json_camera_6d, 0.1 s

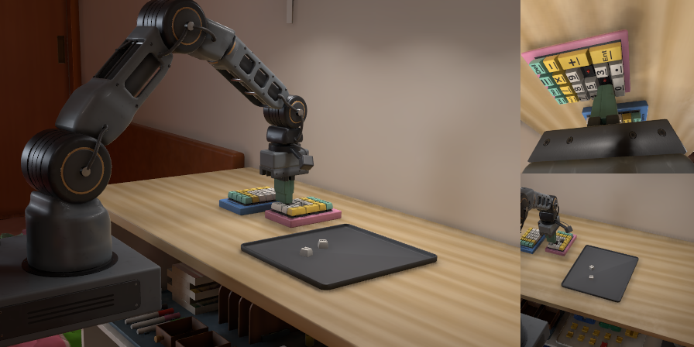R 52 50 1505, -1 98 21, -82 11 -56, 0. Base. Camera 407, 2 -98 -21
{"arm": {"position": [0.052, 0.050, 1.505], "rotation": [0.573, 0.175, -0.800, -0.819, 0.115, -0.562], "gripper": 0.000}, "base": [0.000, 0.000, 0.000]}

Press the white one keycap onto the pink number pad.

{"arm": {"position": [0.052, 0.052, 1.506], "rotation": [0.574, 0.175, -0.800, -0.819, 0.109, -0.563], "gripper": 0.000}, "base": [0.000, 0.000, 0.000]}
